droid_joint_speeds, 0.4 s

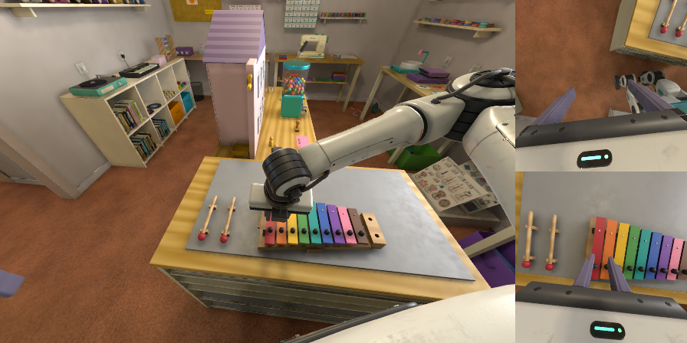R joints 100 34 -109 127 -106 81 115, 394 -135 102, 26 -10 -96, -35 -94 0, 32. L joints 127 88 -99 128 109 -110 43, 294 373 260, 0 0 -100, 0 -100 0, 128. Torso joints 367. Base. Head -14 44. Camera 150 -20 540, 70 -17 -70, -24 -97 0

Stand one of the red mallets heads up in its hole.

[-0.04, -0.95, -0.07, -0.43, -0.39, 0.32, 0.58, 0.75, 0.02, -0.02, 0.02, -0.02, 0.03, -0.03, 0.01, 0.00, -0.013, 0.000, 0.000, 0.000, 0.00, 0.00]
